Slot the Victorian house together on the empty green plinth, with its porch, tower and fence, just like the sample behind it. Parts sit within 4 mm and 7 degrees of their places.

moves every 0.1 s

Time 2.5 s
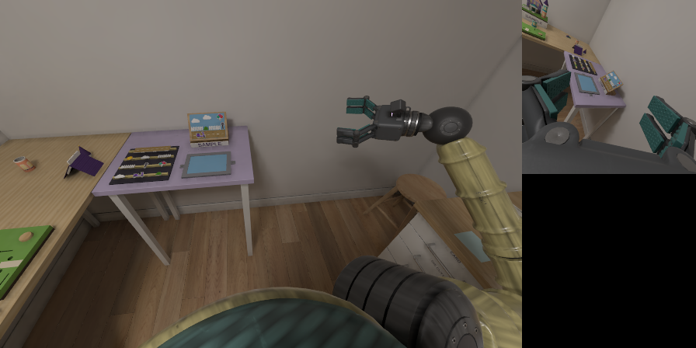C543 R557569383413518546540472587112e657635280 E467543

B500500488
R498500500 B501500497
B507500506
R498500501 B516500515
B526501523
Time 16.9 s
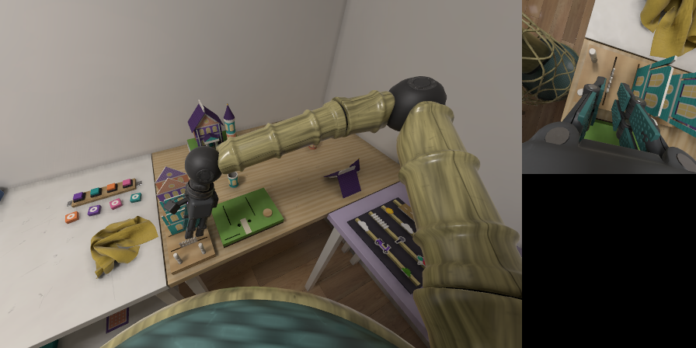C545 R449631326470594484457501590022e583550357 E505545

hold
hold
hold
R498508499
R495517497
R493521497
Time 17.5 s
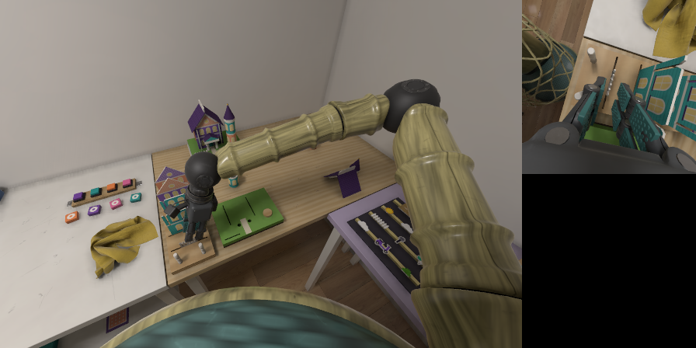C545 R448636326470594484457501590022e581551357 E505545

R493521497
R494516497501500501500
R497510498
R499504499
R499501500
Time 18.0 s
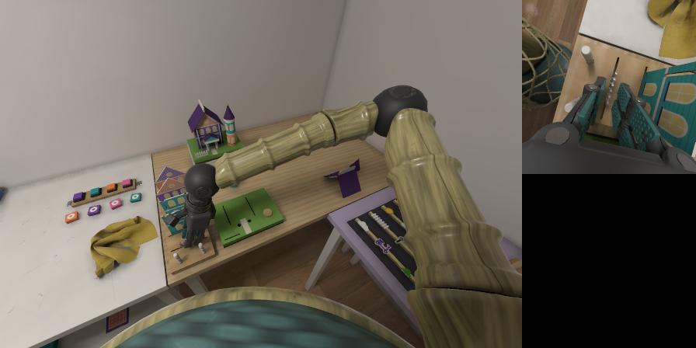C545 R446642325469594485457500590022e577555359 E505545

hold
R500500500500500500478
hold
hold
hold
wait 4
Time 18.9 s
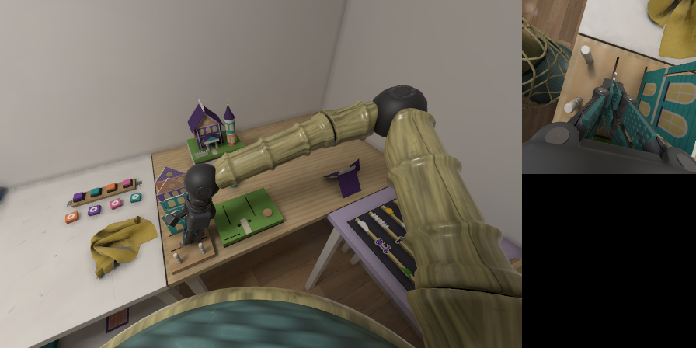C545 R446642325469594485457500590002e577555359 E505545

R500494500
R500487500
R504479500500500499500
R512475501
R528476504501500498500
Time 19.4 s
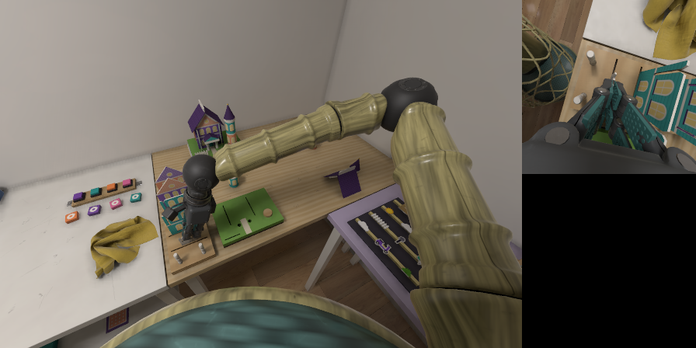C545 R449634325470594485457500590002e581550357 E505545

R542480507503500497500e540484486
R550488508503500496500e546489484
R551497508503500495500e545491483
R545506507502500496500e538498485
R536512505501500497500
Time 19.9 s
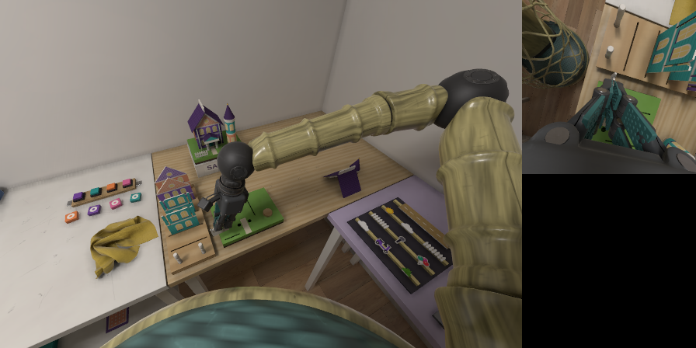C545 R473629329475596490457498590002e604544349 E505545

R522515504501500498500
R509514502501500498500
R501508500
hold
hold
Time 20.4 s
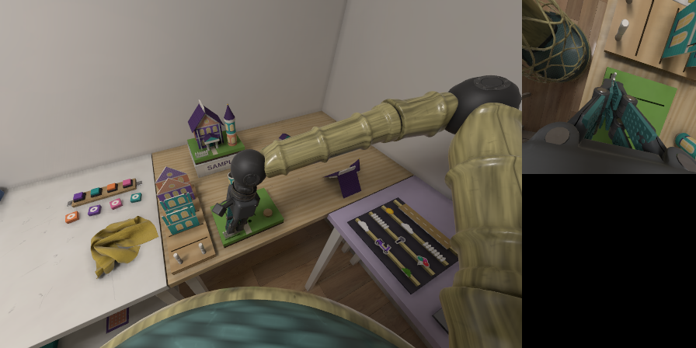C545 R479634330478597491457498590002e608546347 E505545

hold
hold
R499502501
R499505501
R500506500
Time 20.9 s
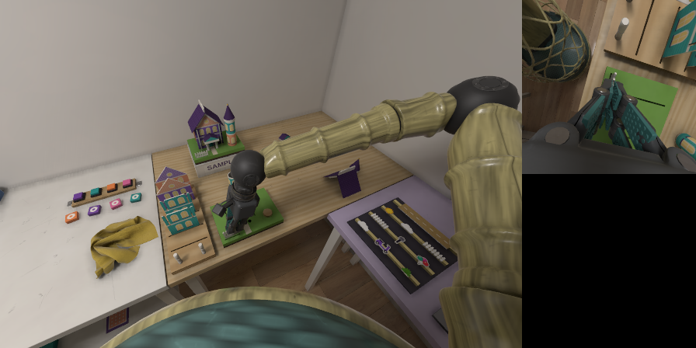C545 R479635330478597491457498590002e608547348 E505545

R500504500
R500502500
R500502499
R500502498
R500502497
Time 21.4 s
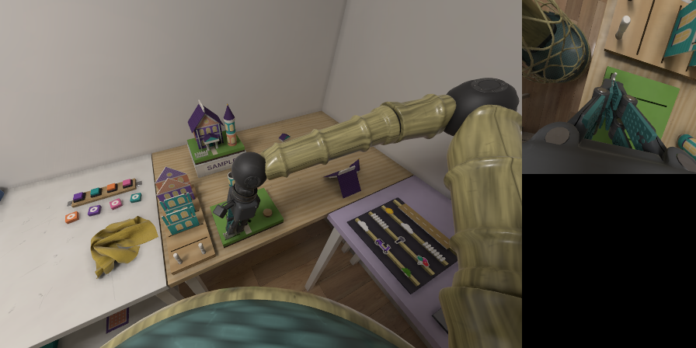C545 R479636330477597491457498590002e608547348 E505545

R501502497
R501502497
R500502497499499499500
R499502498498499499500
R497502501498500499500
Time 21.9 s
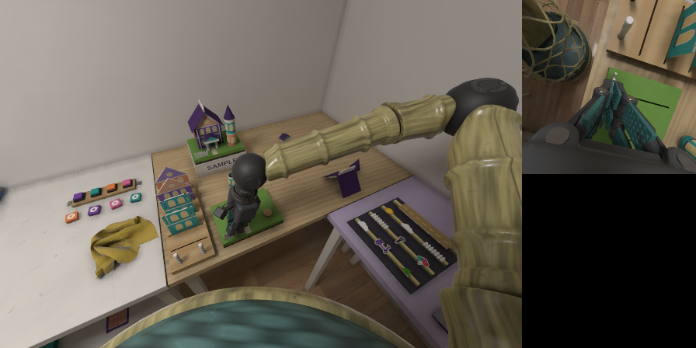C545 R480637329478597491457499590002e608548348 E505545

R497502502
R498502502499500501500
R499502501499500502500
R500502501498500504500
R502503502498500505500
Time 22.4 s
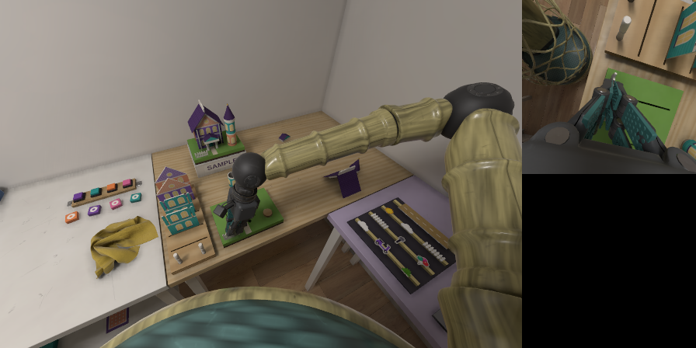C545 R479638330475596487457501590002e609550348 E505545

R503505502498500505500
R502506501498500504500
R501506501499500502500
R500507501
R500507500
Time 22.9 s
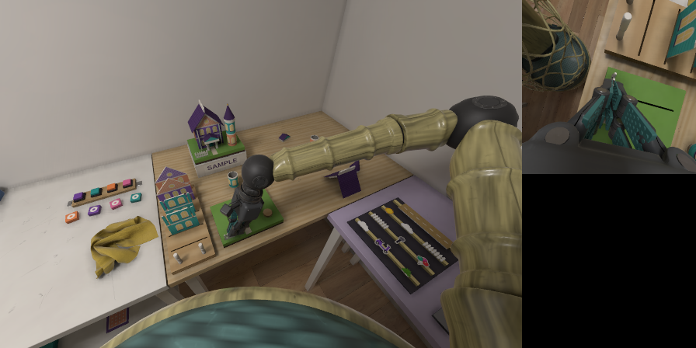C545 R480640331469594485457501590002e614556346 E505545

R500507500
hold
hold
R500500500
hold
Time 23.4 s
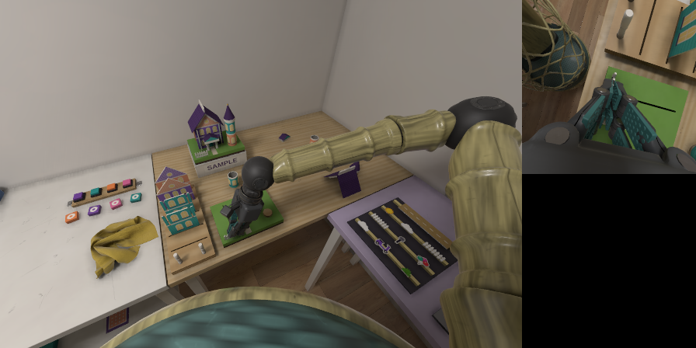C545 R480641330469594485457501590002e614556346 E505545

hold
hold
R500500500500500500512
hold
hold
hold
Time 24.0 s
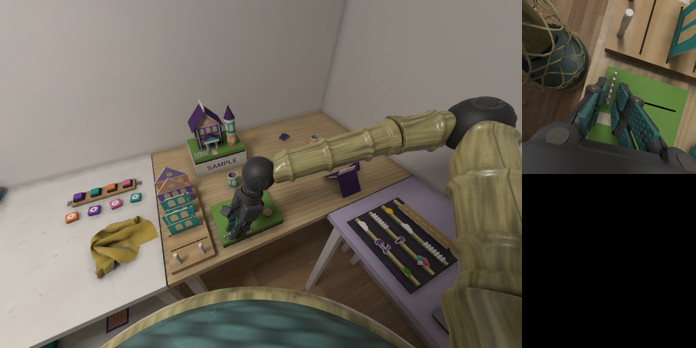C545 R480641330469594485457501590018e614556346 E505545

hold
hold
R503492502
R506483503500501500500
R506476501500506500500
R503474498500512500500
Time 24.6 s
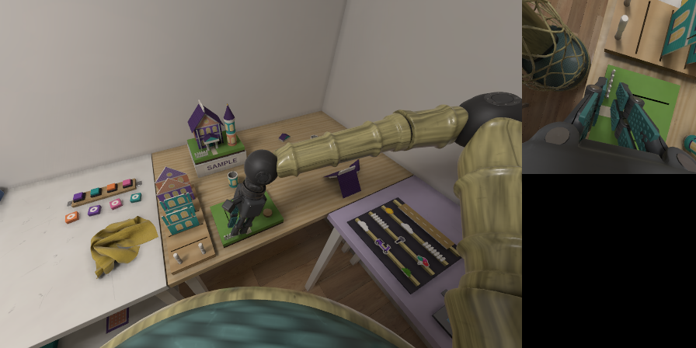C545 R482635331469594486460501592018e617552344 E505545

R497478495500516500500
R492484491500517501514
R489488490500518501500e491485501
R489490490500519501500e488486502
R488492490500519501500e485485503
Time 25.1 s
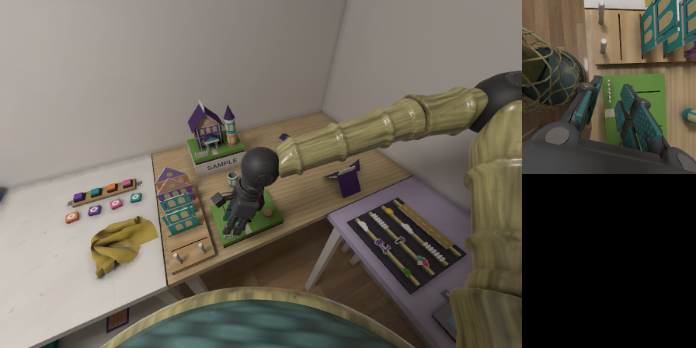C545 R478626327465594498493500600032e614542343 E505545

R488494489500518500500e482486505
R488495490500518500500e481487506
R488496490500519501500e479488506
R489497490500519501500e478487505
R488497489500518501500e475488506
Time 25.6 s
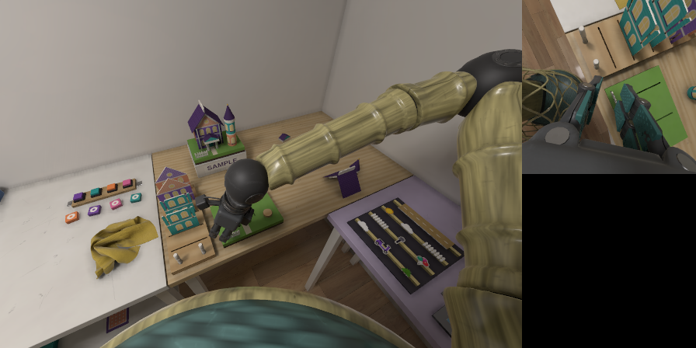C545 R472623321466593510528500596032e603534346 E505545

R487498489500518501500e472490507
R487498490500519501500e470493508
R486499490500519501500
R485501489500518500500
R483506489500518500500
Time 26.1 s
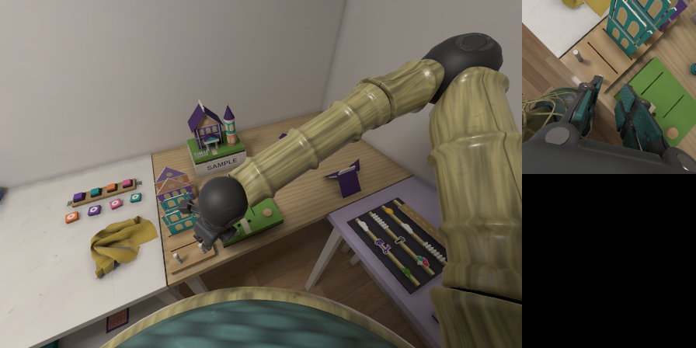C545 R465622316469593521557500582032e585530350 E505545

R482509490500517501500
R487512496500512501500
R494512501500506500500
R498507502
hold
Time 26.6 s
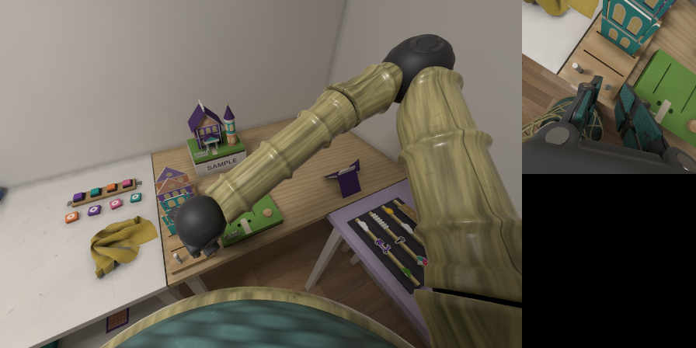C545 R459628314475593527574500568032e571531353 E505545

hold
hold
R498506502
R496513504
R494518505
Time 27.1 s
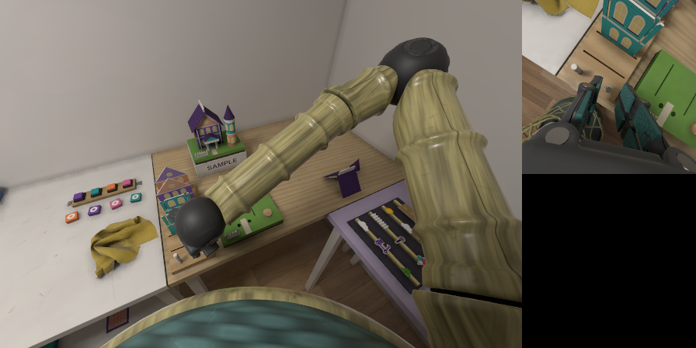C545 R458631315474593527573500568032e570533354 E505545

R494520505
R495518505
R496514505
R497510503
R498506502
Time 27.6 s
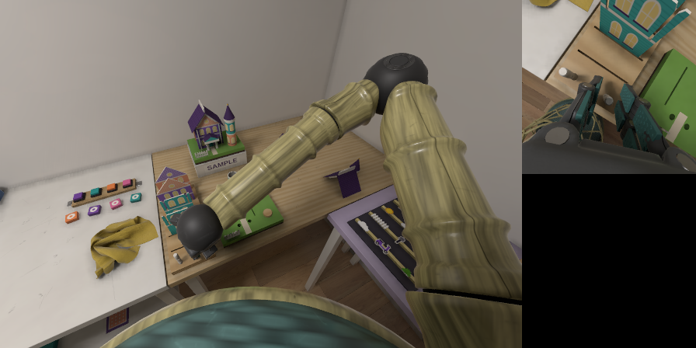C545 R455639317474593527573500568032e567539357 E505545

R499503501
hold
hold
R500500500500500500475
hold
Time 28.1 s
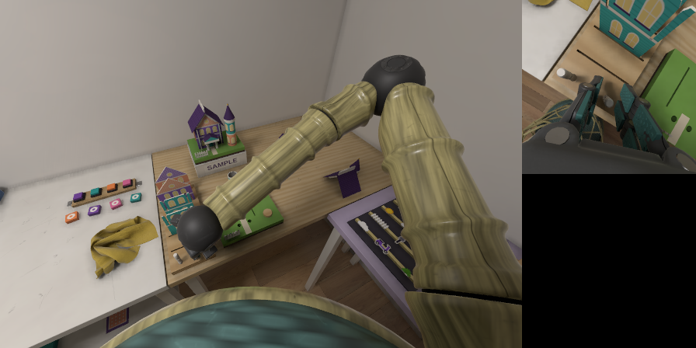C545 R455640317474593527573500568026e566540357 E505545

hold
hold
hold
hold
R500494500e503500500
R501488500
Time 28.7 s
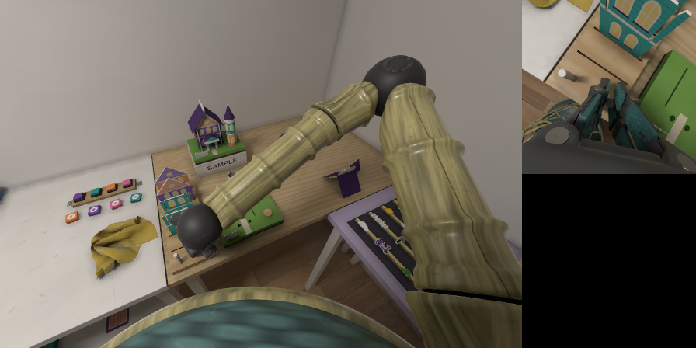C545 R455639317474593527573500568011e567540357 E505545

R504481502
R508475506500501500500
R520475515500504500500
R532480525500506500500
R539487530500507499500
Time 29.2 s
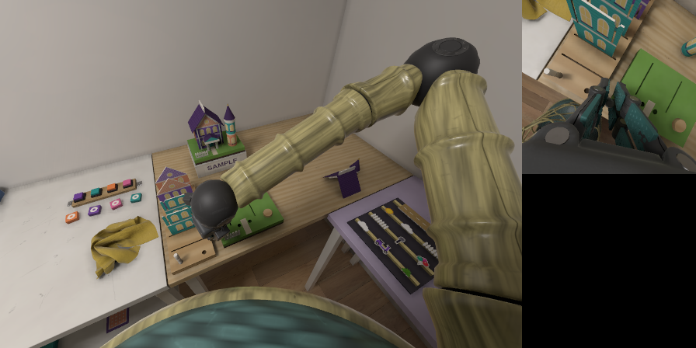C545 R466627326476593529578500563011e582532352 E505545

R541493532500508499500
R540499532500508499500e550503484
R539504531500508499500e546508485
R534509526500506499500
R526513520501504499500
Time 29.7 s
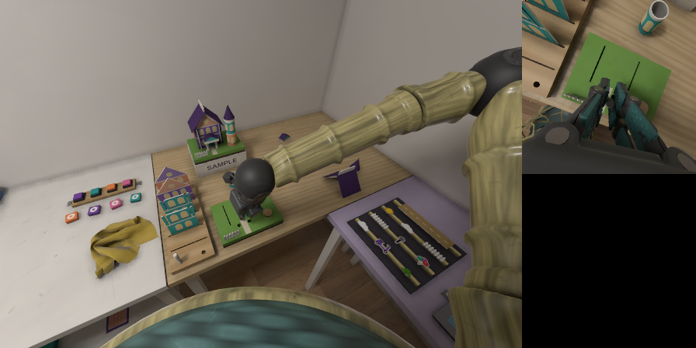C545 R486629342481593531585500553011e608534343 E505545

R514515512501503500500
R506513505
R501507501
hold
hold
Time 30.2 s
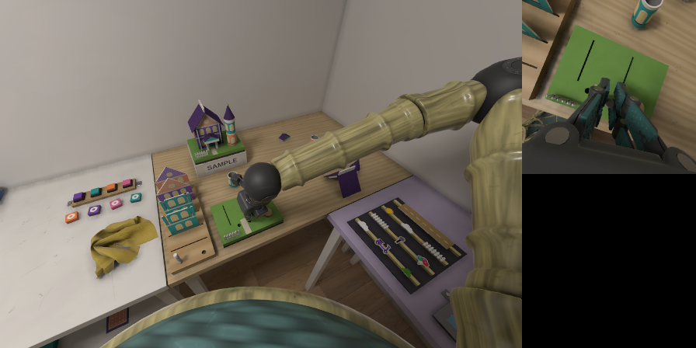C545 R489633344481593532586500551011e612537343 E505545

R500500499
hold
R500502500
R499503500
R499503500
R500502500
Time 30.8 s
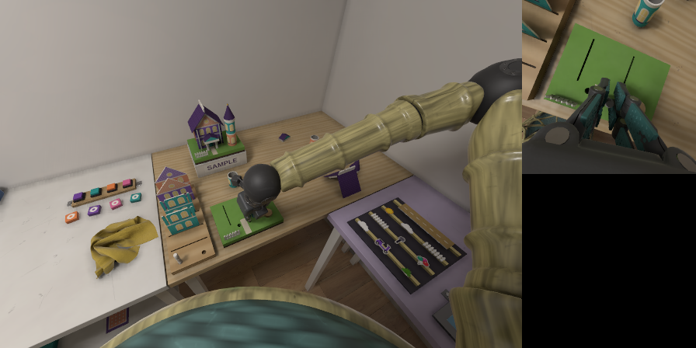C545 R489634344481593532586500551011e611538343 E505545

R500503500
R500505500
R499506500
R499505500
R500505500
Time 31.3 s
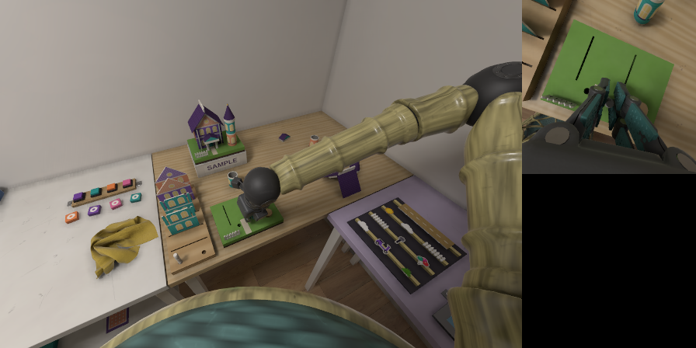C545 R489637344482593532586499551011e611539344 E505545

R500506500
R500507500
R499507500
R499507500
R500505500
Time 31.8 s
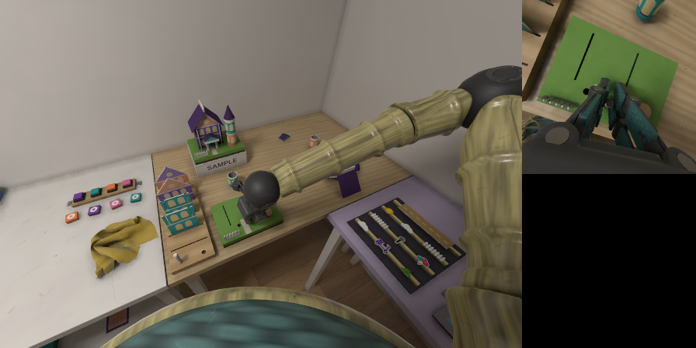C545 R489639344481593532586499551011e610541345 E505545

R500500500
hold
hold
hold
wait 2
R500500500500500500513
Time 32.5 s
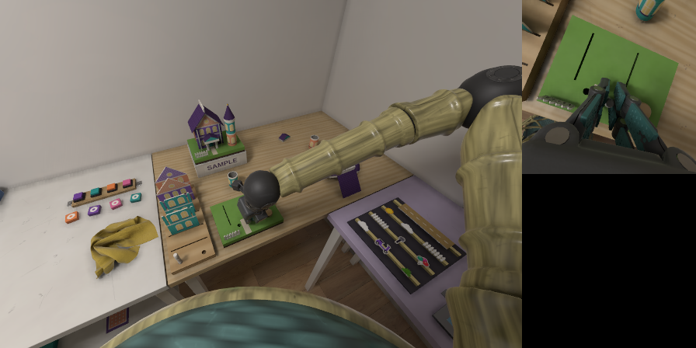C545 R489639344481593532586500551011e610541345 E505545

hold
hold
hold
hold
hold
R502490496
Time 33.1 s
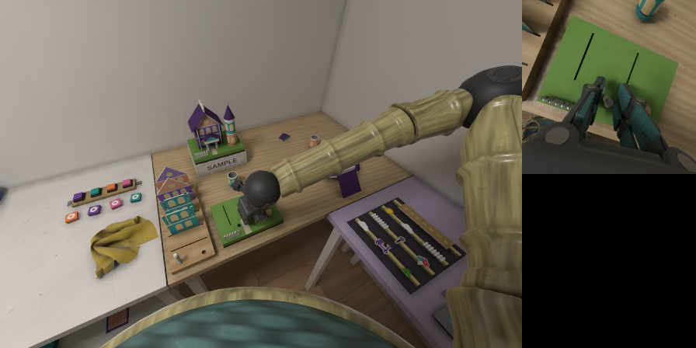C545 R489639344481593532586500551024e610541345 E505545

R503479492
R500468484500499499500
R493462477500497499508
R479468470500495500500
R467478466500494500500e464483510
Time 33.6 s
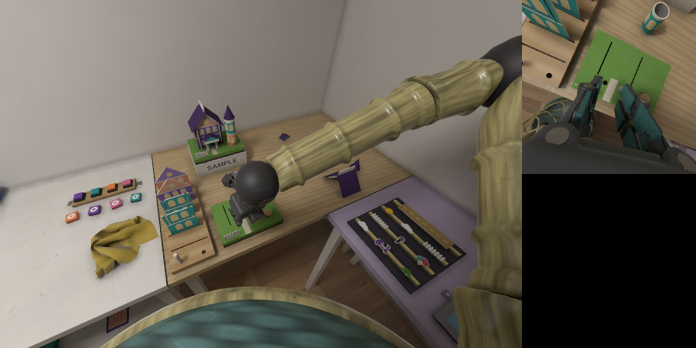C545 R484622332480593532583499555032e607528342 E505545

R460486465499493500500
R457491467499492500500
R456494467500491501500
R455497468500491501500
R454502469500492501500
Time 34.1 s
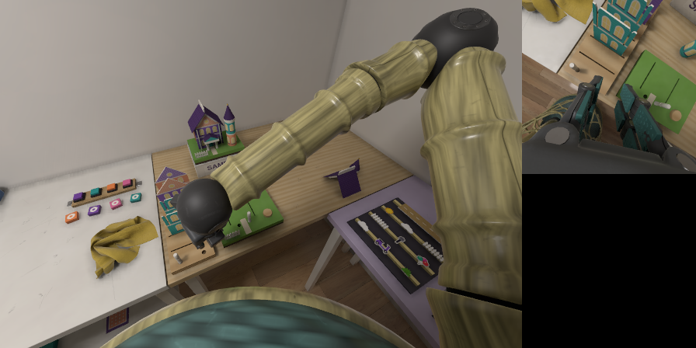C545 R460619314475593528574499567032e578522349 E505545

R455506472500493501500e442505510
R460512478500494501500e449511509
R468516486499496501500e458513507
R480516494499497500500e475512506
R491513501
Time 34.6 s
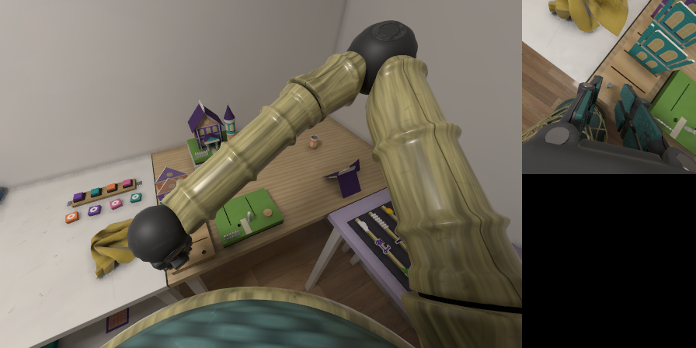C545 R444626305473593525568500573032e553526353 E505545

R498508502
R500503501500500501500
hold
hold
R498506502
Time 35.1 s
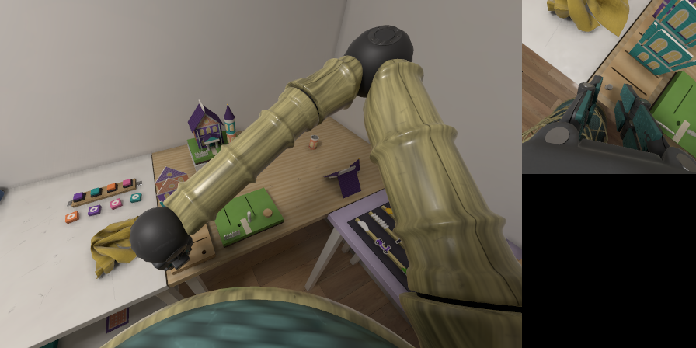C545 R443627306472593525568500573032e552528353 E505545

R496514505
R494519506
R494521506
R494519506
R495515505
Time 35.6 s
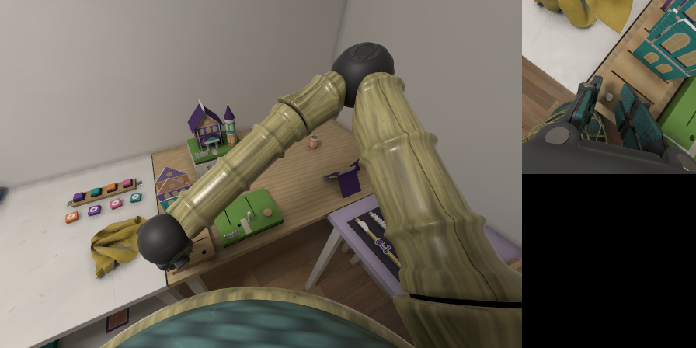C545 R440638309472593525568500573032e548534355 E505545

R497510503
R498507502
R499504501
hold
hold
R500499499500500500475
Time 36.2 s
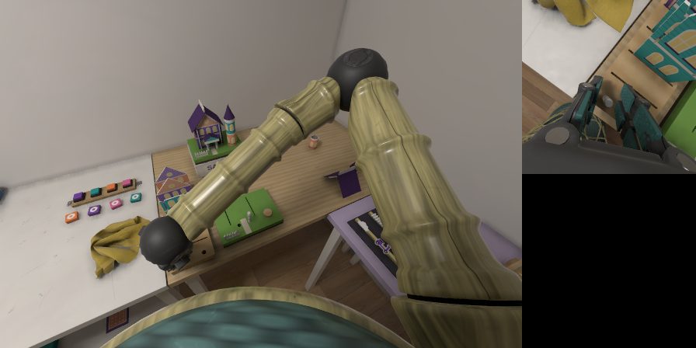C545 R439640310472593525568500573032e547537356 E505545

hold
R500500500
hold
hold
hold
R500495500
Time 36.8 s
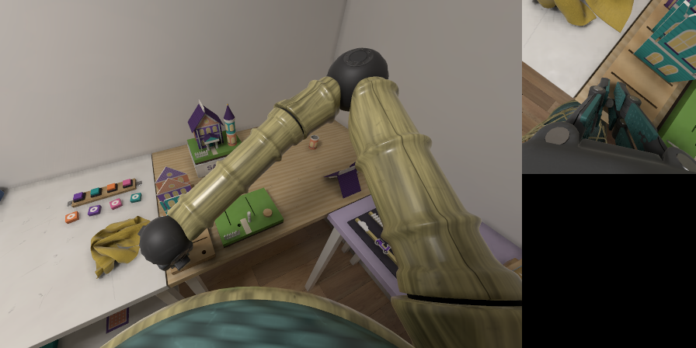C545 R439640310472593525568500573011e547537356 E505545

R500489500
R502482501500501500500
R507477505500502500500
R519476514500504500500
R531478522500506499500
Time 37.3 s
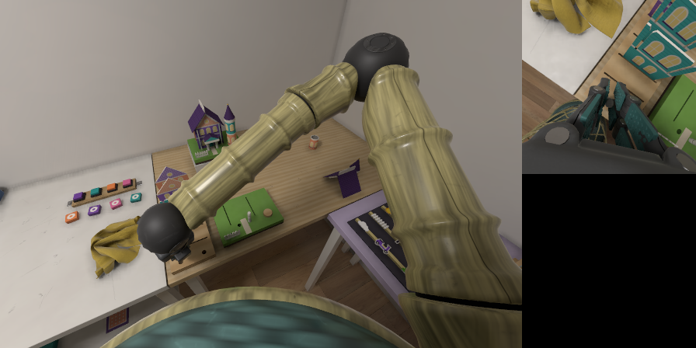C545 R444630313473593526570500571011e555530354 E505545

R538484527500507499500
R540490529500508500500
R540495529500509500500e551500492
R541499529500509499500e548502491
R540503529500509499500e545503490
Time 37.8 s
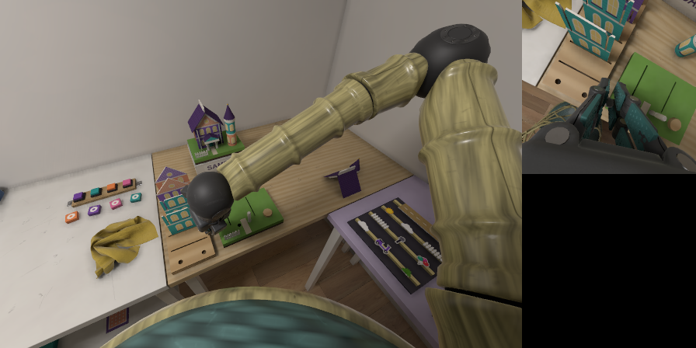C545 R465625328478593530580500560011e583527350 E505545

R538506528500508499500e542505490
R533511524500506499500e534509492
R525514518500505499500
R513515510
R504513503
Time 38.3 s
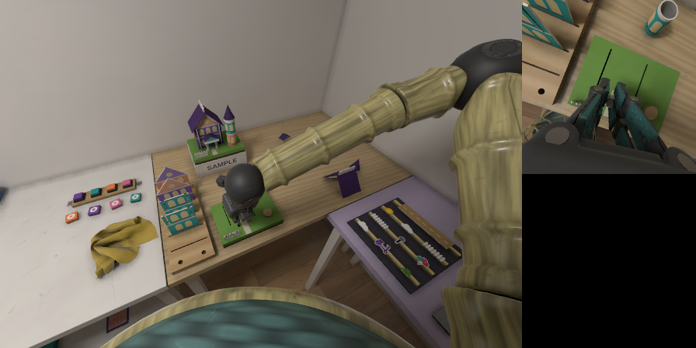C545 R480632340482593531586500551011e600532346 E505545

R500507500
hold
hold
hold
R499501501
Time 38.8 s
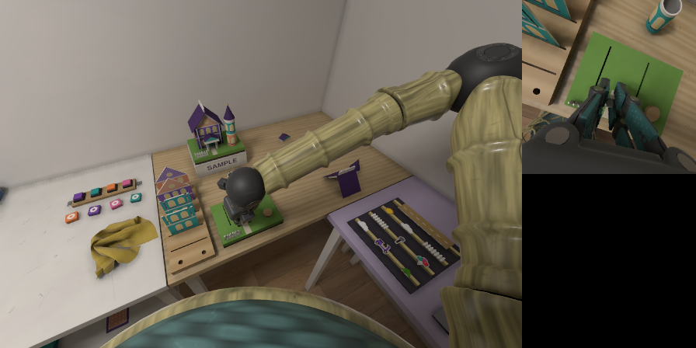C545 R481633340482593532586499551011e600533347 E505545

R499502501
R499502500
R499503500
R500504500
R500505500
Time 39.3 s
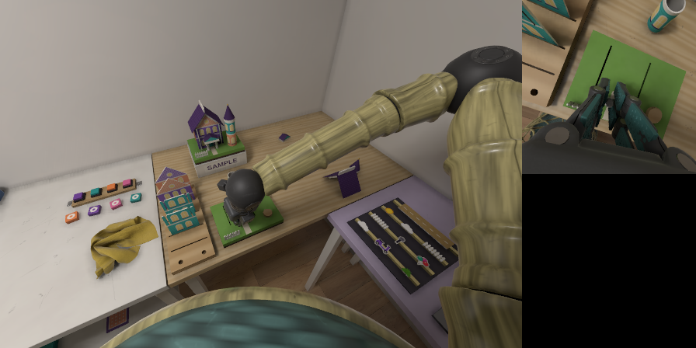C545 R481635340482593531586499551011e599534347 E505545

R500505500
R500505500
R500506499
R500507499
R500507500
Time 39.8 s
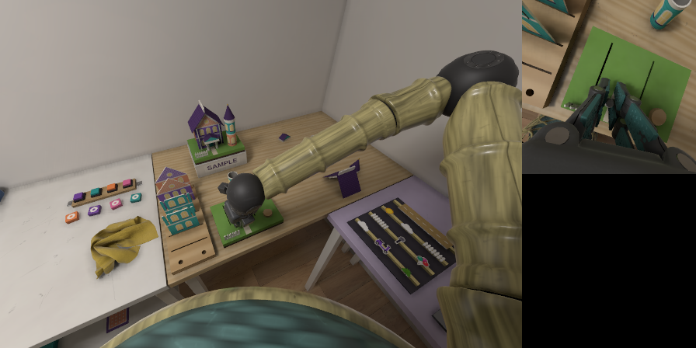C545 R481638340482593532586499551011e598536348 E505545

R500506500
R500506500
R500505500
R500500500
hold
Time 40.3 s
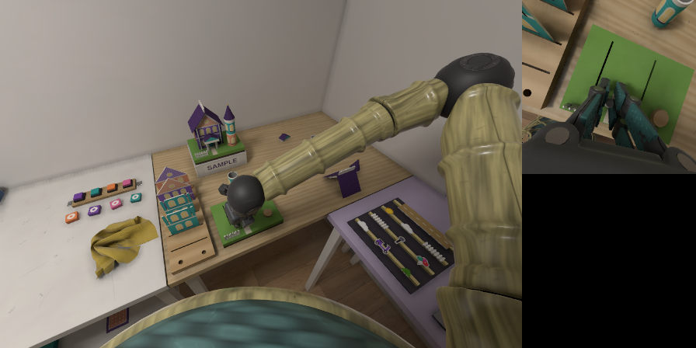C545 R481639340482593532586500551011e598537349 E505545

hold
hold
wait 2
R500500500500500500513
hold
hold
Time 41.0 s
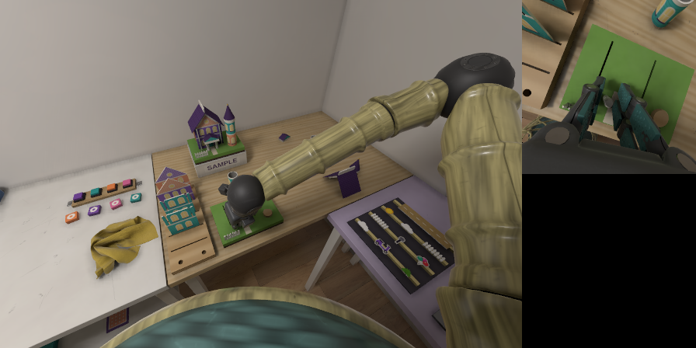C545 R481639340482593531586500551024e598537349 E505545

hold
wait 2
R501491497
R504480494500501500500
R508468496500502500500
R512462503500503500534
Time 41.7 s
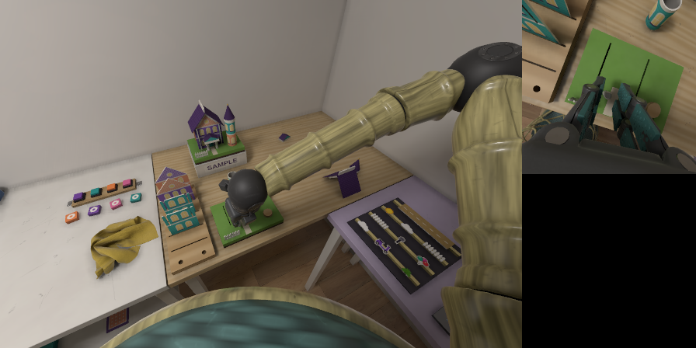C545 R482631339482593532587500549024e601531345 E505545

R515468521500506499500
R516477538500508499500e522492486
R516485547501510500500e520500490
R516490548501511500500
R515492548501512500500
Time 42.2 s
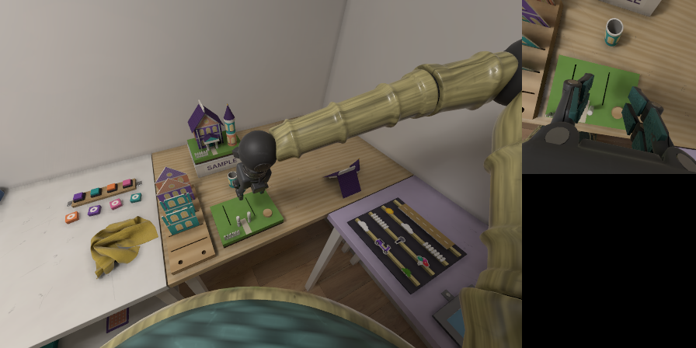C545 R491619358488593535594499535058e612526338 E505545

R514494549501512500500
R515496550501513500500
R516497550501514500500e500505502
R515498549502515499500e497507505
R514499550502515499500e493504506
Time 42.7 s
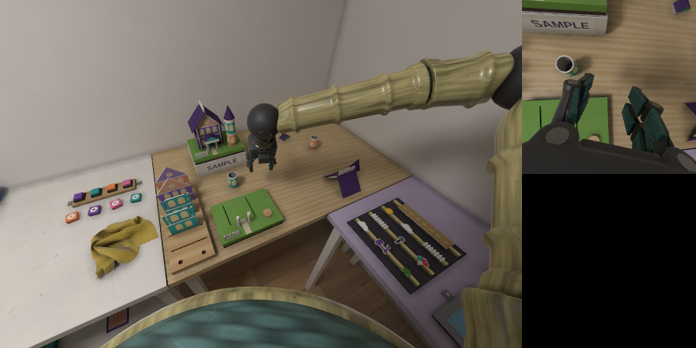C545 R499617386498593538599499510058e613528338 E505545

R513500550502515500500e491503506
R513500550502515500500e490504507
R514501549502515500500e488506508
R514502550502516500500e486507510
R514504550502515499500
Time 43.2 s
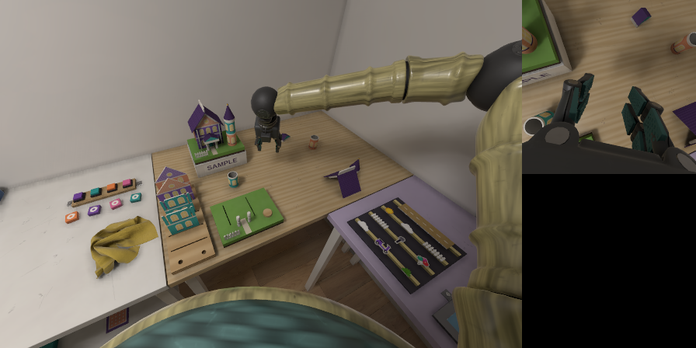C545 R508618413509592538598498481058e608531342 E505545

R514504549502515499500
R514505549502515500500
R514506549502514500500
R514508549501513500500
R513509549501513500500
